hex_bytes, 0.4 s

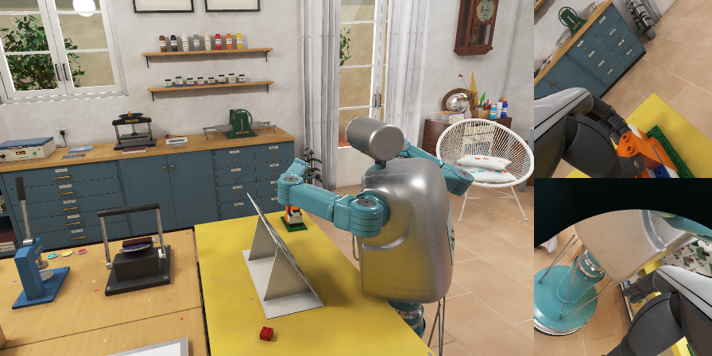R 585 602 1434, 0 100 0, -50 0 -87, 96, tips 15 -12 123, 21 106 124, 4 106 125. L 114 629 1485, 0 100 1, 22 0 -98, 26, tips 15 -26 124, 20 -66 126, 5 -67 124. Base. Camera 756, -2 33 95, 100 5 0

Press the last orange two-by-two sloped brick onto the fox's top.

8008008008008008000008008008008008008008008008007F780082A800800800E21800800800800800800800800800800800800
